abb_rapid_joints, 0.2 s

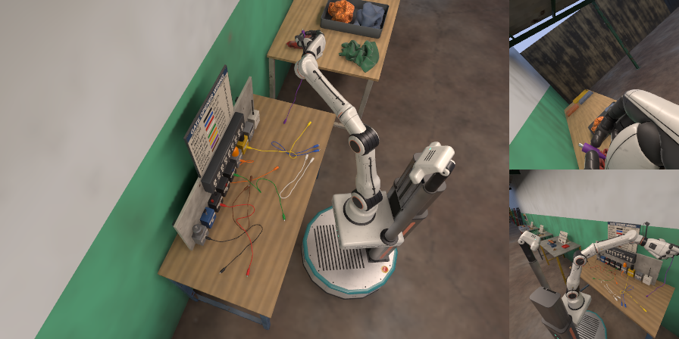R joints 58 14 66 -81 61 130, 310 -727 624, 38 -89 -28, -92 -39 -1, 0, tips 26 50 155, 26 79 156, 9 64 89, -15 61 79, -32 60 72. Torso joints 466. Base. Camera 560 721 1819, 2 -50 -87, -100 5 -5
MoveAbsJ [58.2,13.9,66.2,-81.1,60.9,130.4], vmax, fine, tool0;
g_MoveTo 0.0;
Set_thumb [25.5,50.5,154.9];
Set_index [26.1,78.9,156.0];
Set_middle [9.2,64.4,88.6];
Set_ring [-14.8,61.1,79.0];
Set_little [-31.6,59.9,71.9];
Set_torso [466.4];
Set_base [0.0,0.0,0.0];

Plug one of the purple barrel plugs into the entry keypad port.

MoveAbsJ [58.1,13.9,66.1,-81.2,60.9,130.4], vmax, fine, tool0;
Set_thumb [25.8,54.5,153.7];
Set_index [26.8,74.8,153.8];
Set_middle [9.2,64.5,88.6];
Set_ring [-14.2,61.6,79.4];
Set_little [-31.0,59.9,71.9];
